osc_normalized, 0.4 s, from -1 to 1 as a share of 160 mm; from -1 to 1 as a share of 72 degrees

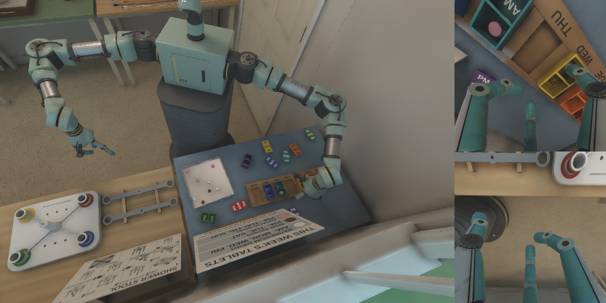R 443 -365 99, 0 0 -100, 1 -100 0, 62, tips 0 -85 146, 13 8 147, -14 8 147. L 392 610 36, 0 0 -100, -98 -21 0, 60, tips 0 73 146, 18 -10 133, -18 -10 133. Base. Camera 759 252 959, -47 -4 -88, -22 97 7

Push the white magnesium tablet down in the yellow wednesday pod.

[0.000, 0.000, 0.000, 0.000, 0.000, 0.000, 0.14, 0.000, 0.000, 0.000, 0.000, 0.000, 0.000, 0.000, 0.000, 0.000, 0.003, 0.002, 0.059, 0.000, 0.000, 0.000, 0.19, 0.000, -0.017, 0.007, 0.000, 0.000, 0.000, 0.000, 0.000, 0.000, 0.000, 0.000, 0.000]
